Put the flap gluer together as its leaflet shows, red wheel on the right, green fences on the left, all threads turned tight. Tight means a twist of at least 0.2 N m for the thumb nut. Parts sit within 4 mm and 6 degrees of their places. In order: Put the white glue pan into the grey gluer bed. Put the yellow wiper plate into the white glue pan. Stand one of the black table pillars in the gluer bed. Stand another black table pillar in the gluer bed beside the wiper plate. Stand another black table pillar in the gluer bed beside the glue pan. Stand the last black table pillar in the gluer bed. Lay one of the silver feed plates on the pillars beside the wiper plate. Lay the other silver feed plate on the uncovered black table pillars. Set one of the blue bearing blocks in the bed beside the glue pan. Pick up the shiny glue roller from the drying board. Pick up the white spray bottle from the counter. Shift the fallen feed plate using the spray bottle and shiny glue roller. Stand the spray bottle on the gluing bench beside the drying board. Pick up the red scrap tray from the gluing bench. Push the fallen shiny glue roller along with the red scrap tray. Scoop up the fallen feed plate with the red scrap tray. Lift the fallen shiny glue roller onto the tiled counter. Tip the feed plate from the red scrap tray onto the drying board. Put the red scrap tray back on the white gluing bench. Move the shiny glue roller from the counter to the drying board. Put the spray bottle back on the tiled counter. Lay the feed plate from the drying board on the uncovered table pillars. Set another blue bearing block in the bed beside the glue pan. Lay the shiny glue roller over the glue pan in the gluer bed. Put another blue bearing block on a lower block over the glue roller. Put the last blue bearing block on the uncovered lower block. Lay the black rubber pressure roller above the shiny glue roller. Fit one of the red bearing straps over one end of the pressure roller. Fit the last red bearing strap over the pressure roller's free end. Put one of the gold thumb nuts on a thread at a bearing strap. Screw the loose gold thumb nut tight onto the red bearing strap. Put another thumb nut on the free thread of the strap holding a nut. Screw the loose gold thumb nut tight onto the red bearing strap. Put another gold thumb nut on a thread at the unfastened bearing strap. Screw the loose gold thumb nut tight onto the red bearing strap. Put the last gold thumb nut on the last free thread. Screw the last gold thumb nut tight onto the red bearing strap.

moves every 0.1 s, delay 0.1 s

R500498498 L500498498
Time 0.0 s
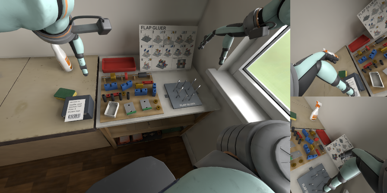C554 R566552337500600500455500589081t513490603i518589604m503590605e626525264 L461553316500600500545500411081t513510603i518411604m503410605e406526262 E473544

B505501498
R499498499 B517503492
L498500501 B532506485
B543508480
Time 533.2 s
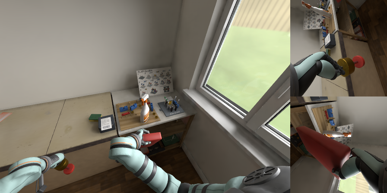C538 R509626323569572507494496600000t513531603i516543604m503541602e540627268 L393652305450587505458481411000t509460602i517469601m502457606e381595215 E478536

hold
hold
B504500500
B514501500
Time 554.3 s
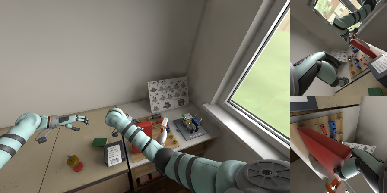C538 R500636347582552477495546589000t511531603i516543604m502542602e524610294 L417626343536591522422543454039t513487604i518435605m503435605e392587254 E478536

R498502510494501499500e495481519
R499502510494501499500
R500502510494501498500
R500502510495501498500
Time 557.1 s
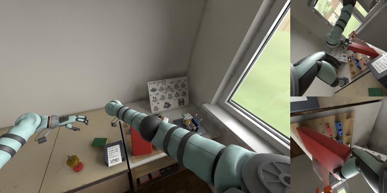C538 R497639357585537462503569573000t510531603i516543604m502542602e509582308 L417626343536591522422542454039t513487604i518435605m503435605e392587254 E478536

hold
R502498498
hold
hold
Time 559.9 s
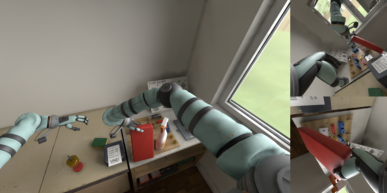C538 R500632340585544472496560580000t511531603i516543604m502542602e526557326 L417626343536591522422542454039t513487604i518435605m503435605e392587254 E478536

R500489499502497501500 L501493496498498501500t500492499i500506499m500503499
R499484499504496502500 L500491494498497501500t500498500i500502500m500502500
R498479498506495502500 L499490494498496501500t500494500i500504500m500502500
R497474498508493502500 L499487493497496501500t501485497i500510498m500506499
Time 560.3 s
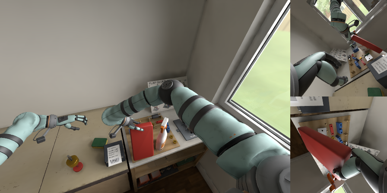C538 R499628340586546477492557582000t511531603i516543604m502542602e527554326 L417624342535591521423541451032t513483604i518438605m503436605e389586251 E478536

R496471498509491504500 L499485492496495501500t500499500i500502500m500501500
R495472498510490506500 L499483491496494501500t500504501i500498501m500500501
R493475498511489508500i500485492m502493496e507483501 L498482490496493501500i500494501
R492479498512489509500e508487501 L498480490495492500500
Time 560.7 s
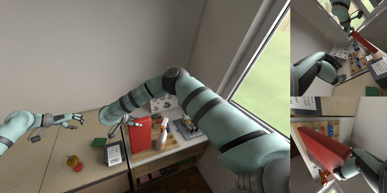C538 R497617340584554495477543587000t511531603i516543604m502542602e529542326 L416618339532593518427537443025t513478604i518442605m503439605e384582247 E478536

R492483499511490510500e508489501 L498478489494492500500t500502500
R492486499511490511500t503528485i499489495m501491495e510492502 L498478489494492501500
R493489499511490511500 L499479489493491500500e488479491
R492491499510490512500i498491496m501489493 L501478490493491499500e490477493
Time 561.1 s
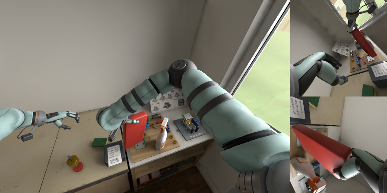C538 R492610341574565519457523588000t511531603i519543604m504542602e533537327 L414610334529595514434530431032t513483605i518438605m503438606e378575241 E478536

R492492499509490512500i498493497m498484489 L503480492494491500500
R492493499510490512500 L505481494494491500500
R492494499510490512500i498490495m501489493 L508483495493491499500
R492495499509490513500 L511485497493491499500
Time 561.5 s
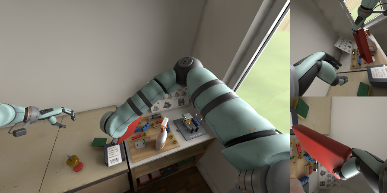C538 R487607342557572540442500581000t511531603i519543604m504542602e537536328 L415601331528596509446523419032t513483604i518438605m503438606e374565238 E478536

R493495500509490513500 L514486500494491499500
R493495500510490513500t503528485i500487494m501491495 L516488501494491498500
R493495499510490513500i500486493 L517489502494491498500
R492495499509490513500i501485492m501490494 L519490503494491498500
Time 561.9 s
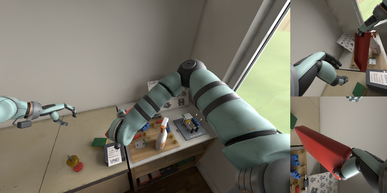C538 R483606342535574558432477570000t511531603i515543604m503542602e540539329 L420596330529596503458515410032t513483604i518438605m503438606e374559239 E478536

R492495500509490513500i501485492m499486490 L520491504494492498500
R493495500509490513500i500489495m499485490 L519491504494492498500
R493495500509490513500t504529485m500488492 L518492504495492498500
R492496500509490513500i499492496m500489493e504508501 L517493503496493498500
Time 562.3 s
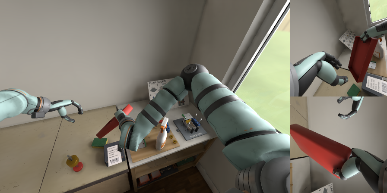C538 R478604343511569572430454554000t510530603i518542604m504542602e544543330 L428592332532595498471508405032t513483604i518438605m503438606e376554244 E478536

R492496499509490514500t505529485i497495498m501490494e502505501 L514494502496494498500
R492496499509490514500e499507500 L511495502497495498500
R492496500509491513500i498493497 L510495502498496498500
R493496501507492511500i499489494m501492495 L508496501498496499500
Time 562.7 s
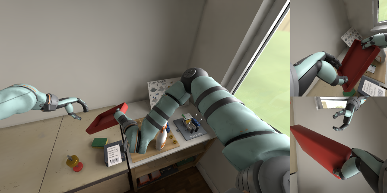C538 R473602344486558580434434536000t511531603i518543604m503542602e545546331 L434590334535594495480503402032t513483604i518438605m503438606e378551248 E478536

R495496500505494508500 L506496500499497499500
R498497499503497505500i498490496 L504497499
Ri497494498m501490494
L501499499500500500500
